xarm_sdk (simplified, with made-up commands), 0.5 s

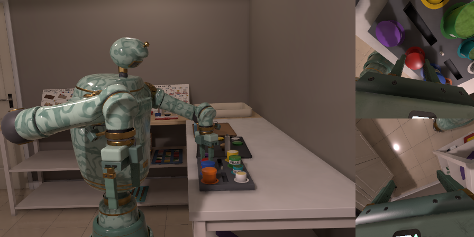R 341 -563 192, 1 0 -100, -1 100 0, 110. L 411 88 60, 0 1 -100, 76 -66 0, 46. Base. Camera 655 -1161 490, -28 94 -19, 96 28 -4
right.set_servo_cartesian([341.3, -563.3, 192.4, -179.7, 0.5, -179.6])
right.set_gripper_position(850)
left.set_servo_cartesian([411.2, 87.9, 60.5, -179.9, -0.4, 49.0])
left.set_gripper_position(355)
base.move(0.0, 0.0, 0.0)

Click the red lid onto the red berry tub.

right.set_servo_cartesian([341.3, -563.1, 192.4, -179.7, 0.5, -179.6])
left.set_servo_cartesian([410.8, 88.2, 64.3, -179.9, -0.4, 49.1])
left.set_gripper_position(471)
base.move(0.0, -0.1, 0.0)
